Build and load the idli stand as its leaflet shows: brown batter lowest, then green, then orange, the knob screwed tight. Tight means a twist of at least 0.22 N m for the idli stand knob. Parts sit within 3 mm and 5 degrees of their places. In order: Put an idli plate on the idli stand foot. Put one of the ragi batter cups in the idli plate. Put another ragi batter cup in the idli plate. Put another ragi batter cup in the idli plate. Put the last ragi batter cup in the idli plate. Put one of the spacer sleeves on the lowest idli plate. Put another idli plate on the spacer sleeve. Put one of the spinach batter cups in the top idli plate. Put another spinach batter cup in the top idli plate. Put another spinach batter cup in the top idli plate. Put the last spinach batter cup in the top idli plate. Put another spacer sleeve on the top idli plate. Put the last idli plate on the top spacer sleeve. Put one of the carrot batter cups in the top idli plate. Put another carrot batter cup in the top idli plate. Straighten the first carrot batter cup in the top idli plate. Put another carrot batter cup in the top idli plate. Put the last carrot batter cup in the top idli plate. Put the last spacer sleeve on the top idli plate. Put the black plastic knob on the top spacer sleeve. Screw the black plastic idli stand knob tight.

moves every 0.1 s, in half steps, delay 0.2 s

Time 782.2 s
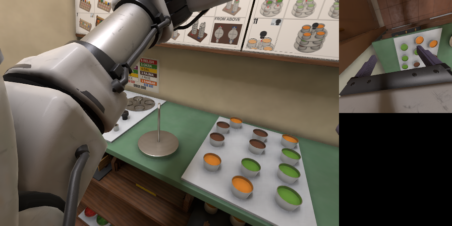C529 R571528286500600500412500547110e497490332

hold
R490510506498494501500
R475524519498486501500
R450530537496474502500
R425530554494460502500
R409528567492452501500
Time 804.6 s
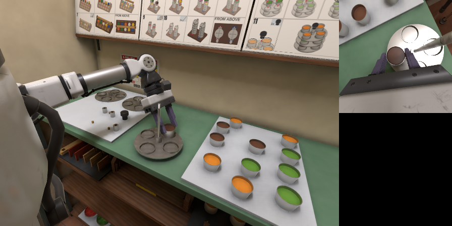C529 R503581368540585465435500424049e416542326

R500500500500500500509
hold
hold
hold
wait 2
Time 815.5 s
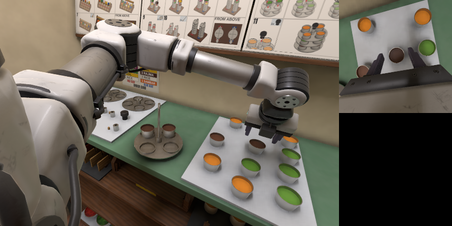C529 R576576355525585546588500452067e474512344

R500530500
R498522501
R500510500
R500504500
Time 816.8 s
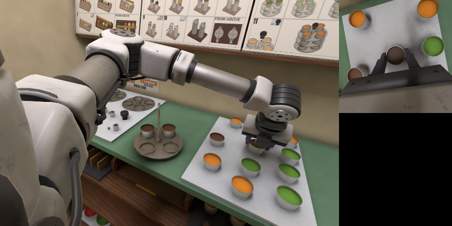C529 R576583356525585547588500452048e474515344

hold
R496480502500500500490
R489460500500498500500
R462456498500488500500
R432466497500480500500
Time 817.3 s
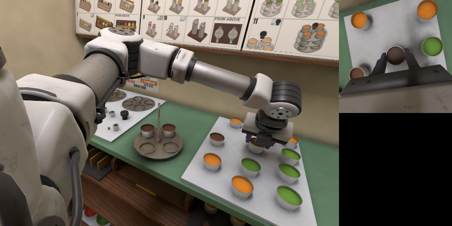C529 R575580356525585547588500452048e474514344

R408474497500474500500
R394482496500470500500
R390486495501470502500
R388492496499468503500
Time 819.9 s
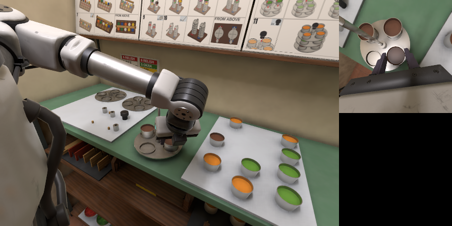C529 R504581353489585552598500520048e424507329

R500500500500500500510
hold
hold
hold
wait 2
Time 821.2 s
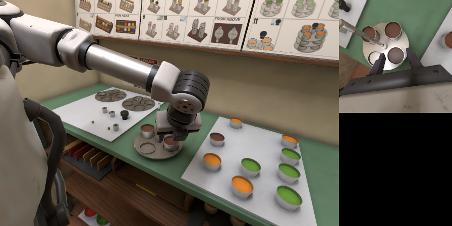C529 R505576353490585552598500518058e424505329

R592486525500534500500
R601490526500538500500
R601494526499538498500
R594500524499536498500
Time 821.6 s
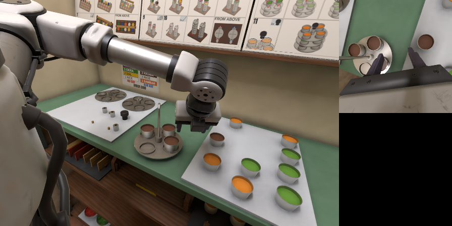C529 R522572357501585553600500497067e432504333

R584506520502532499500
R557514513502522499500
R532520509499512498500
R512514504499506498500
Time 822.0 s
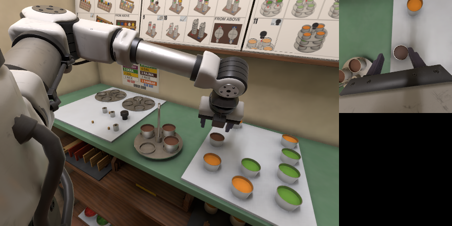C529 R542573362515585551596501472067e444507339

hold
R500500500
hold
hold
R497516499
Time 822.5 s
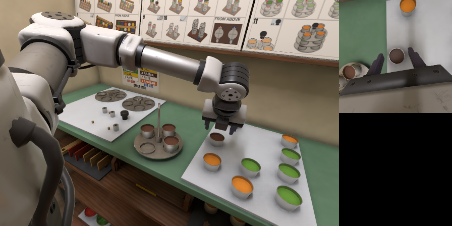C529 R544575363517585550595500468067e446509340

R497530499
R499534498
R500530500
R500520500
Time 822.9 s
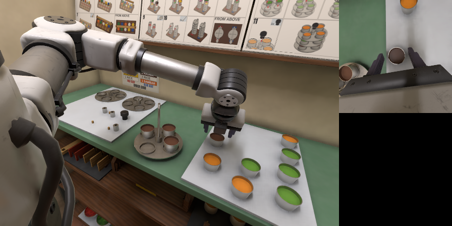C529 R544579363517585550595500468067e446511340

R500512500
hold
hold
R500500500500500500474
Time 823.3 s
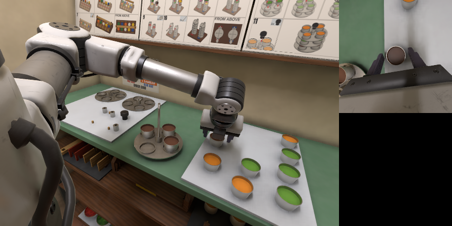C529 R544583363517585550595500468067e447514341

hold
hold
hold
hold
hold
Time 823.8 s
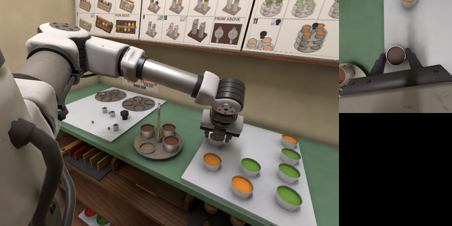C529 R544583363517585550595500468050e447514341

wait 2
R497480499
R492460497500502500500e487470490
R473456487500512500500
R454462478500522500500
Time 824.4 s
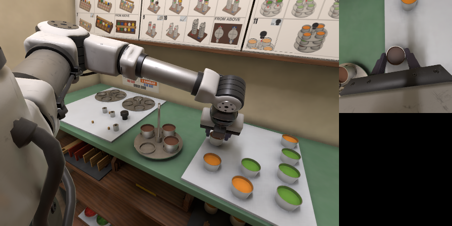C529 R543579363517585550595500468050e445511340

R434470471500528500500
R420476463500534500500
R413480462500536500500
R410482463500536500500
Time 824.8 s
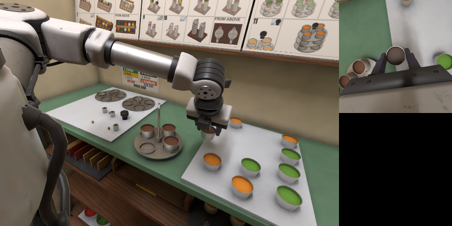C529 R530572356527585546586500449050e425507330

R408488466500536500500
R408492471500534500500
R407498478500530500500
R406506487500522500500
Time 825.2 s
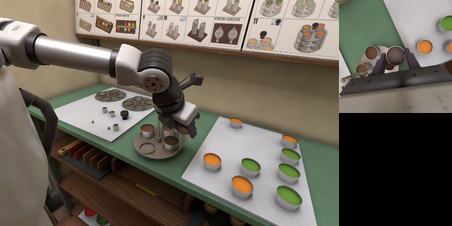C529 R510569349538585537569500428050e400508307

R410518502
R421526513498500501500
R446532516
R472532511501496502500
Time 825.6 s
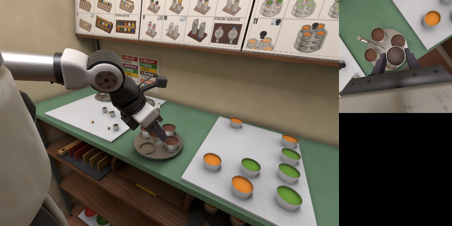C529 R493571348542584533562500422050e389513289

R491520506
R498506501
hold
hold
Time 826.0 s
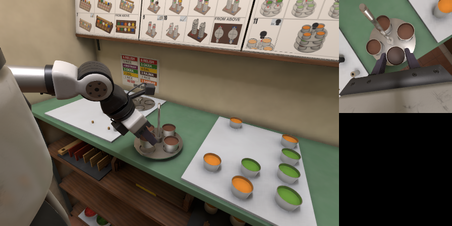C529 R487577350541585534564500423050e386517284

hold
R498514501
R498528501
R500524500
R500512500
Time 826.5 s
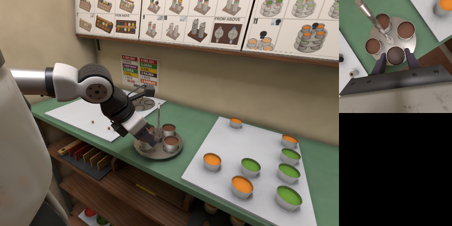C529 R487579350541585534564500423050e386517284

hold
hold
R500500500500500500510
R500500500500500500508
hold
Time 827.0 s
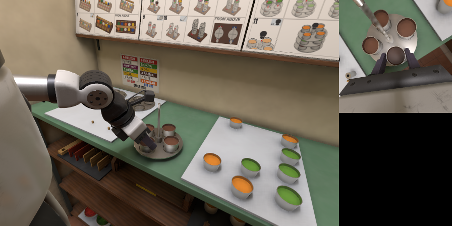C529 R487581350541585534564500423050e386519284

hold
hold
hold
hold
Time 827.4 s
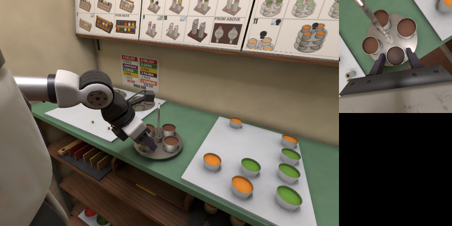C529 R487581350541585534564500423058e386519284

hold
R498482501
R495464504
R479464517
R459474532500498500478
R440484548
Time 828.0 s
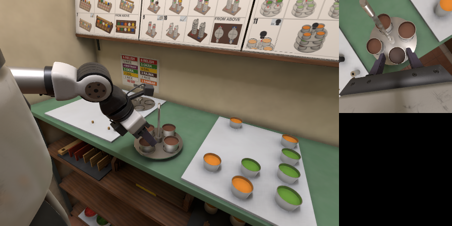C529 R485576351541585534564500423058e386516282

R427490560500498500500
R421496565
R419500566500498500500
R424506561500496500500
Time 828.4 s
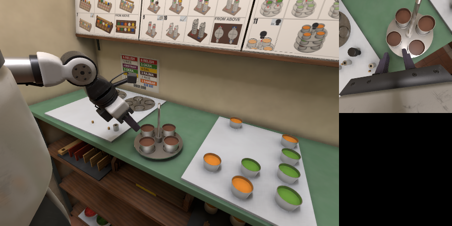C529 R470573363540585534565500424036e384518278

R433510553
R454518536
R474522521
R489514511
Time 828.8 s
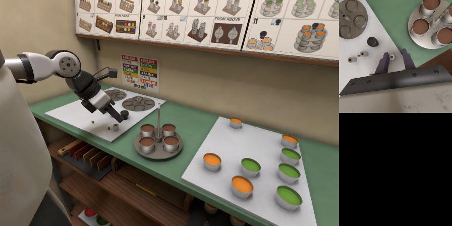C529 R455575374540585535566500425036e384523278

hold
hold
R499500498
hold
hold
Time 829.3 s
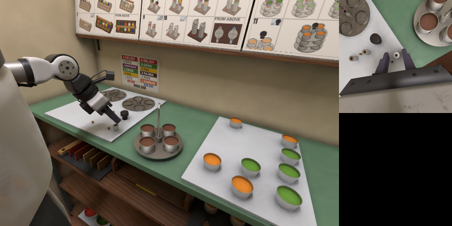C529 R454577375540585535566500425036e384524278

hold
R501518502500500500496
R502534504
R502536504
R499532503
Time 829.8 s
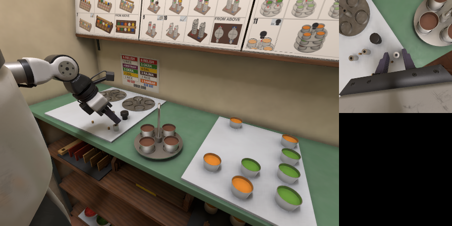C529 R454580375540585535566500425036e384526279

R500522500
R500512500
hold
hold
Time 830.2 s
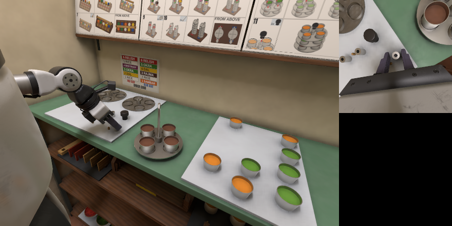C529 R454586376540585535566500425032e384528279

R500500500500500500478
hold
hold
hold
hold
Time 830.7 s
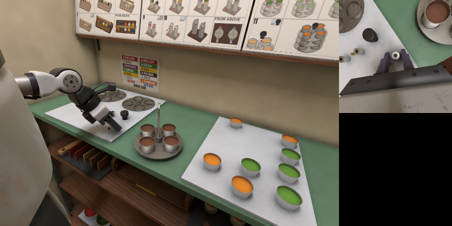C529 R454586376540585535566500425025e384528279

hold
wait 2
R500474500
R504450498
R521438489500496500500
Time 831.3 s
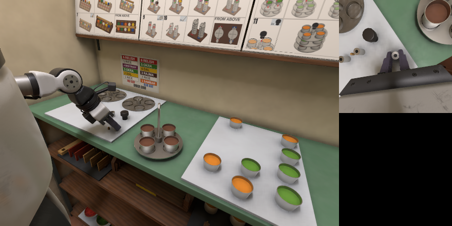C529 R454586376540585535566500425019e384528279

R543434483500494500500
R559432476500494500500
R570432471500492500500
R576432469500490500500
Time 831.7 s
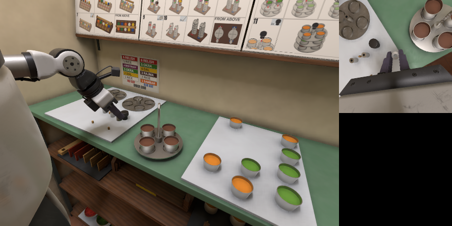C529 R462570373538585537569500427019e385517280

R576434469499492498500
R579436470499492498500
R579438470500490500500
R576446469500492500500e530458537
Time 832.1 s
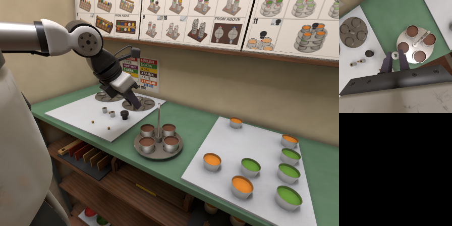C529 R477557367536585539573500432019e388507283

R567456473499492498500e526484541
R546480481499494498500e518496534
R528502489e512494519
R513508495e507494508
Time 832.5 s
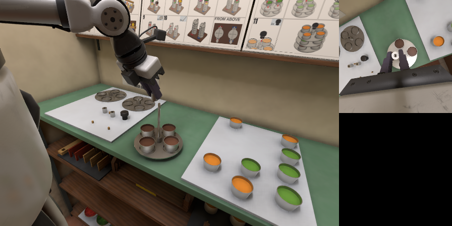C529 R493546361533585541578500437019e395498293

R506504498500500500500e504496505
Re501500502
hold
hold
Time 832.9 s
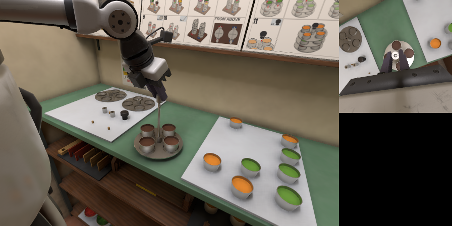C529 R495547360533585541578500437019e396497294

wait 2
R499502503
R499506503
R499510503
R498510501
R498508501
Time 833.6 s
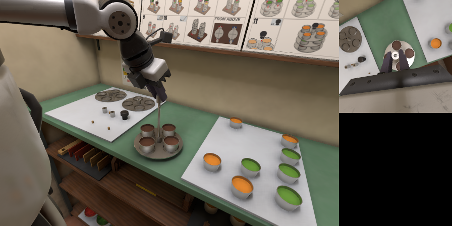C529 R495548360533585541578500437019e396497294

R500508500
R500508500
hold
hold
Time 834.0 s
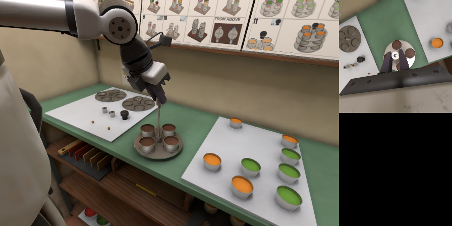C529 R495550360533585541578500437019e396498294

hold
R500520500
R500540500
R502552499
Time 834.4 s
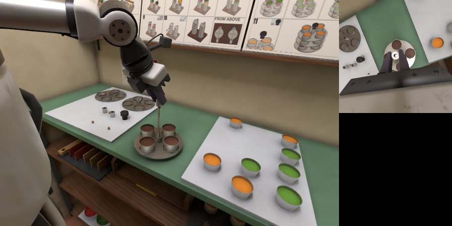C529 R495551360533585541578500437019e396498294

R502556499
R500556500
R500558500
R500558500
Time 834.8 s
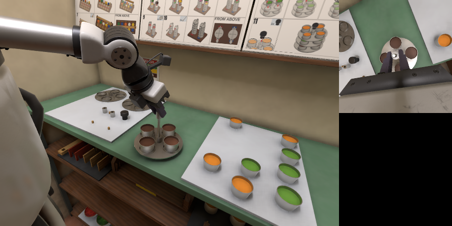C529 R495564360533585541578500438019e395503297

R500556500
R500548500
R500538500
R500524500
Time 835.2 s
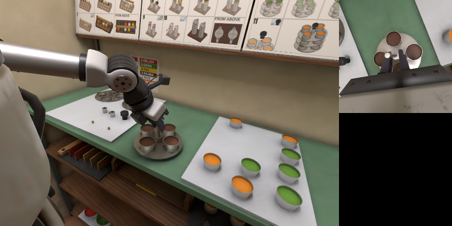C529 R495575360533585541578500437019e395508299

R500514500
hold
hold
R500500500500500500500
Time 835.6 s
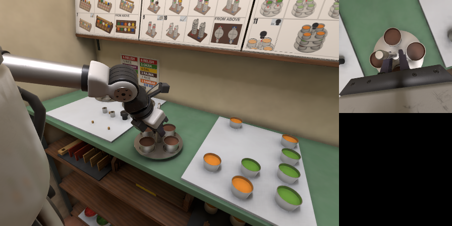C529 R495579360533585542578500437019e395511300

hold
hold
hold
R500500500500500500511
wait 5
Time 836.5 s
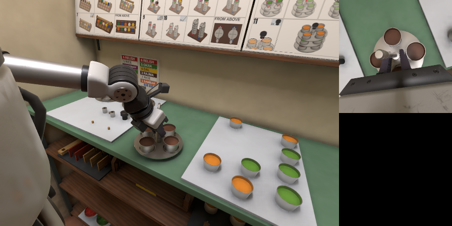C529 R495579360533584542578500437029e395512300

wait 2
R490482487
R478464477498498501500
R466462479498496501500
R457468494500492500500
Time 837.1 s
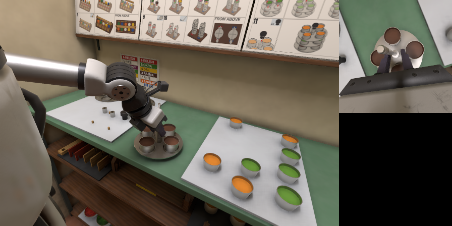C529 R492575358533585542578500438030e393509296

R450478527500484500500
R446488559500476500500
R452494584500470500500
R460498598500468500507
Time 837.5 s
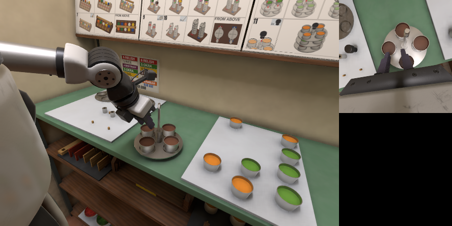C529 R482570363528585545585500447030e390506289

R470500605500468500500
R473500608500466500500
R475502608500466500500
R478502606500468500500
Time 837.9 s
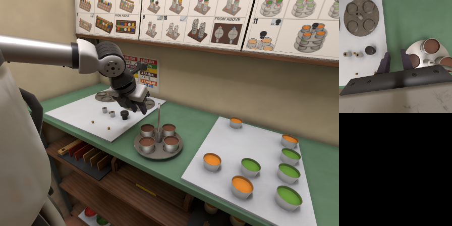C529 R474570385516585550595500470032e396507300

R479504608501468502500
R479504608503468501500
R481506607502468499500
R483508606500468500500
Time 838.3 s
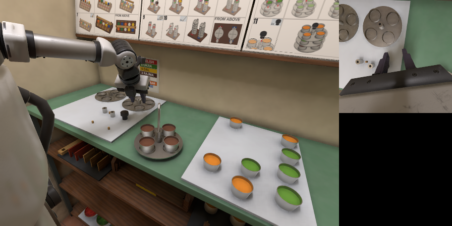C529 R469571408504585552600500493037e405509313

R483512602501468502500
R486516592503472501500
R490522565501480502500
R494526537501488502500
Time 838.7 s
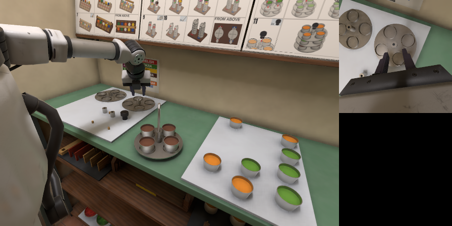C529 R465573430492585552599500516037e418513327

R498518516
hold
R500498500502500499500
R500500500
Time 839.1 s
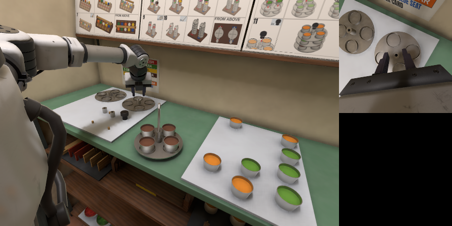C529 R464577435488585551598500522037e422516330

hold
hold
hold
R498516501500500500494
R497534503
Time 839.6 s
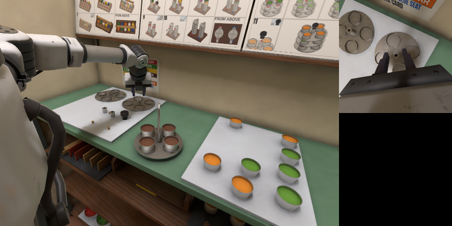C529 R464577435489585552598500522037e422516330

R497540503
R500536500
R502524499
R502512499
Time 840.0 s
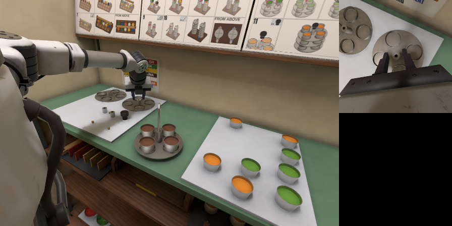C529 R464583435489585552598500522031e422519331

R500504500
hold
R500502500500500500480
hold
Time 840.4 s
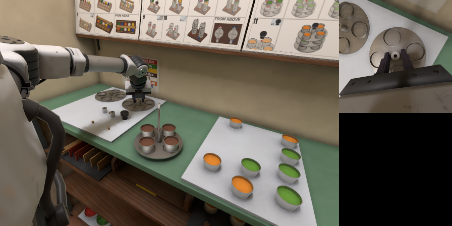C529 R464585435489585552598500522031e422520331

hold
R500500500
hold
hold
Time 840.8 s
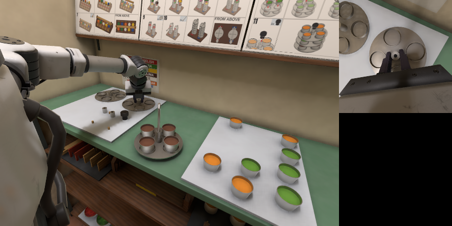C529 R464586435489585552598500522022e422520331

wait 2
R501476497500502500500
R504452490500504500500
R512436467500512500500
R522432443500522500500
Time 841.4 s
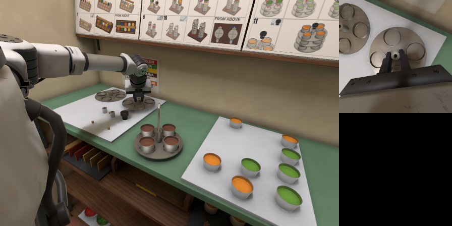C529 R464583435489585552598500521022e422519330

R530430425500530500500
R534430415500532500500e455452449
R537432410500534500500e458452446
R539436406500536500500
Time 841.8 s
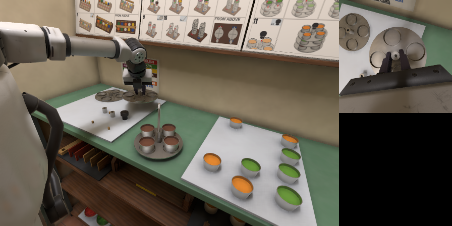C529 R469568422498585553600500503022e414511323

R539438404498536501500
R540442402498536501500
R542446401499536498500
R543452398499536498500
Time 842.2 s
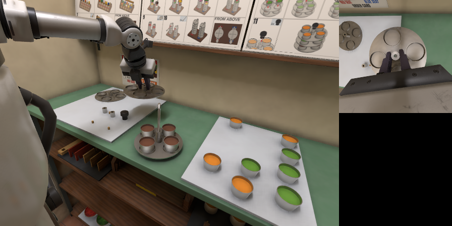C529 R479553399513585551597501474022e404500309

R541460395500536500500
R542472392500534500500
R542484396500532500500
R538496407500528500500
